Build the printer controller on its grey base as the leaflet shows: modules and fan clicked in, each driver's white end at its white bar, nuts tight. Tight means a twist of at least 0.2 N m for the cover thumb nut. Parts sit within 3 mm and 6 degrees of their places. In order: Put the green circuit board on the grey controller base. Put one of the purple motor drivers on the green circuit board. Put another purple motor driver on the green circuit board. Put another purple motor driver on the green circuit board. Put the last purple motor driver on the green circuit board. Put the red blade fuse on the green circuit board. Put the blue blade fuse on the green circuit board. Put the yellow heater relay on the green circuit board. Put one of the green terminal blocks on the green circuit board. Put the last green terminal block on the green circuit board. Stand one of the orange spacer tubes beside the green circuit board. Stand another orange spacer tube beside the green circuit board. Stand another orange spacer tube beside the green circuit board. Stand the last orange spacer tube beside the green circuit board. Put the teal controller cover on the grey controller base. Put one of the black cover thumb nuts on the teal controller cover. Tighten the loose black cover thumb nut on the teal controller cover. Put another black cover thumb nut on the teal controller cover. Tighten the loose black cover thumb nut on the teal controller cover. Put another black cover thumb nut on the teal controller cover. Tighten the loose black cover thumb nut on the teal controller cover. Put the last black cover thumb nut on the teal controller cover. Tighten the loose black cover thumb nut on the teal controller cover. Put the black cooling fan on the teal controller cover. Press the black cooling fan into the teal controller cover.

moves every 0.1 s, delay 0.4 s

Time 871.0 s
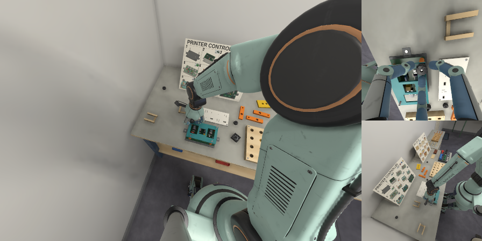C563 R519650330500600500571500570035t500475647i522513647m479513646e540520278

R499500500500441500500
R499500501500440500500
R499500500500440500500
R499500500501442500500
R500500500501441500500
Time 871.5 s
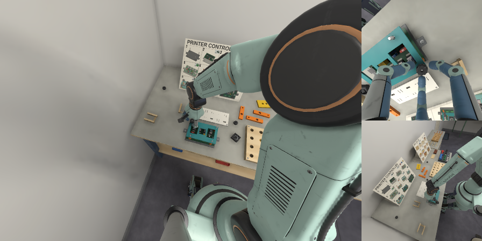C563 R519650330500600500469500595035t500475647i522513647m479513646e540520279

R500500499501440499500
R500500499500441499500
R499500499500439500500
R500500500500440500500
R500500500501440500500
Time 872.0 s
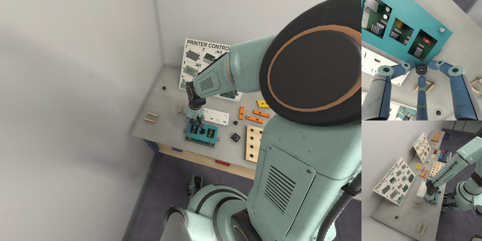C563 R519650330499600500401499513035t500475647i522513647m479513646e540521279

R500500499501440500500
R500500499500442500500
R501500500500444500500t500505500i495497499m504497500
R501500500500466500500
R500500500500488500500t500505500i495497500
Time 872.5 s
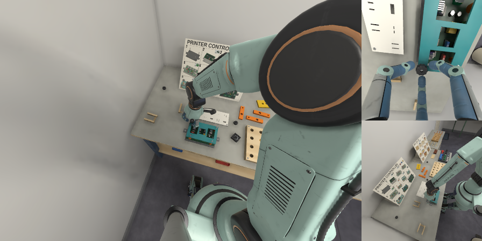C563 R519650330500600500446500416035t500475647i522513647m479513646e540520279

Rt500505500i496497500m504498500
Rt500503500i496498500m504498500
Rt500499500i500500499m504498500
Rt500502499i498499499m501499499
Rt500506497i494496497m505497497
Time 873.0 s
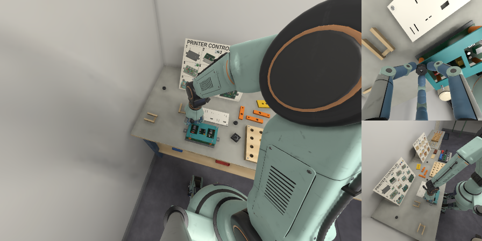C563 R519650329500600500518500402026t500479647i518510646m482510646e540520279

Rt500509497i491494496m507496496
hold
R500500499500504500500
R500500499500525500500
R500500500500547500500
R500500500500557500500i491495496m507495497
R500500500500559500500t500509496i489495495m508494496
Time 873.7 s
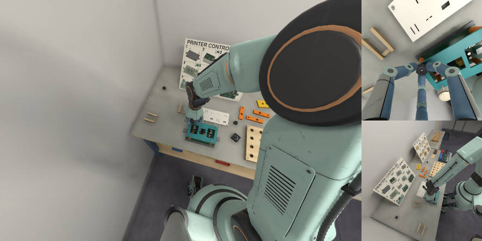C563 R519650329500600500517500401021t500481647i516510646m485509646e540521279

R500500500499561500500t500510496i488494495m509493495
R500500501499559500500
R500500501500559500500i489494495m510494495
R500500500500559500500
R500500500500560500500
